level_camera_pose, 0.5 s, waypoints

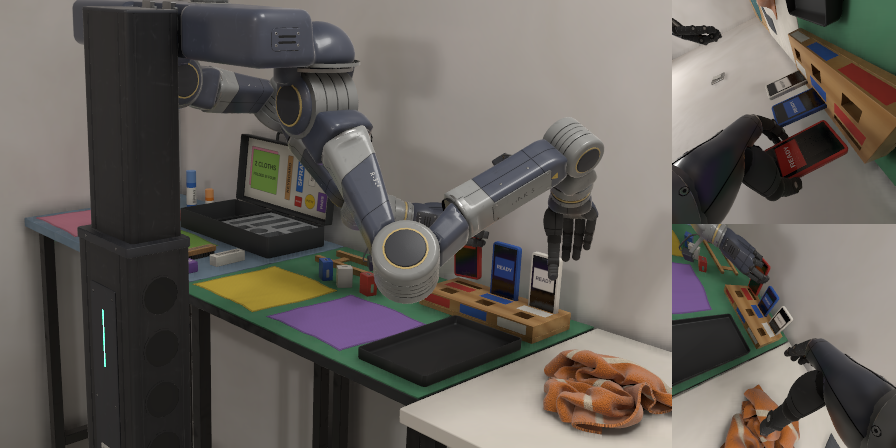R 365 424 1421, 0 100 0, 30 0 95, 96, tips 15 -12 123, 21 106 124, 4 106 125, -13 107 122, -28 104 102. L 277 486 1810, 70 27 67, -70 5 71, 58, tips 16 -10 124, 24 -83 125, 6 -83 125, -10 -43 56, -22 -42 51. Base. Camera 628, 1 25 97, 100 -2 0
R591606605500600500530500595096t500500500i500500500m500500500r500500500l500500500 L569621703570527567430505571058t500500500i500500500m500500500r500500500l500500500 B500500500

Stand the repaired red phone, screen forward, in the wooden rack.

L571623702573525564434501575043t502465492i499517498m499519496l501501501
